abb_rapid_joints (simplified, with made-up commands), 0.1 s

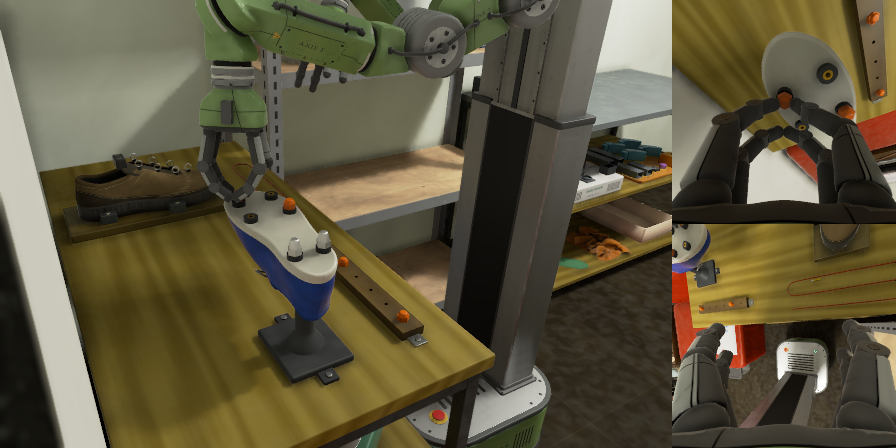R joints 15 -31 27 140 140 155 -152, 344 -164 268, 37 32 -87, 0 -94 -34, 126, tips 18 -74 147, 18 74 147, -18 74 147, -18 -74 147. L joints -8 32 22 54 125 128 109, 648 162 201, 10 15 -98, -86 51 -1, 9, tips 19 13 146, 18 -12 146, -18 -7 144, -18 7 144. Torso joints 822. Base. Camera 872 878 538, -43 -77 -47, -88 47 2
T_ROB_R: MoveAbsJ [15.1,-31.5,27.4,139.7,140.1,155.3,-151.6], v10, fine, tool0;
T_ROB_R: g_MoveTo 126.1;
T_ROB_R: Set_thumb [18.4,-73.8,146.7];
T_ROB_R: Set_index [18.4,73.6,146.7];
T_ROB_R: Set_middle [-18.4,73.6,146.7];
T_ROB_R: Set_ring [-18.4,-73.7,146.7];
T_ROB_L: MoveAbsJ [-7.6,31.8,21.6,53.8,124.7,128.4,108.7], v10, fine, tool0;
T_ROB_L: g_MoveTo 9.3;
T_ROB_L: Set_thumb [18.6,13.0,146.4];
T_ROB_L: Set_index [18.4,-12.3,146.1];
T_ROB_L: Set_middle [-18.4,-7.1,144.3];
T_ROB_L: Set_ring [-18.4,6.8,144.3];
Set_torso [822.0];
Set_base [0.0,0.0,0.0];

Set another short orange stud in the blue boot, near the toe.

T_ROB_R: MoveAbsJ [14.9,-31.4,27.5,139.5,140.0,155.4,-151.6], v10, fine, tool0;
T_ROB_L: MoveAbsJ [-6.8,28.9,24.0,54.7,130.6,123.5,83.6], v150, fine, tool0;
T_ROB_L: g_MoveTo 0.0;
T_ROB_L: Set_thumb [18.6,5.5,143.5];
T_ROB_L: Set_index [18.4,-5.4,144.6];
T_ROB_L: Set_middle [-18.4,-6.2,144.1];
T_ROB_L: Set_ring [-18.4,5.9,144.2];
